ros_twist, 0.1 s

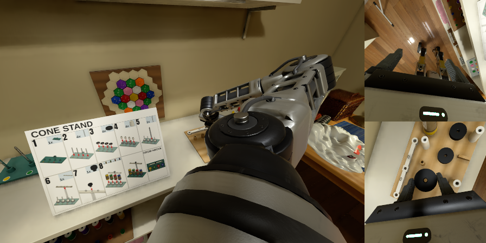R 153 -662 105, -11 -53 -84, -98 20 0, 56. L 339 149 309, 0 0 -100, 0 -100 0, 110. Base. Head -66 35. Camera 76 -80 540, 33 -74 -58, -91 -41 0

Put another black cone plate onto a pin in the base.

right_twist: {linear: {x: 0.104, y: 0.023, z: 0.179}, angular: {x: -0.01, y: 0.03, z: -0.50}}
right_gripper: {position: 0.046}
left_twist: {linear: {x: 0.000, y: 0.000, z: 0.000}, angular: {x: 0.00, y: 0.00, z: 0.00}}
left_gripper: {position: 0.110}
cmd_vel: {linear: {x: 0.000, y: 0.000}, angular: {z: 0.00}}
head: {pan: 0.00, tilt: 0.00}
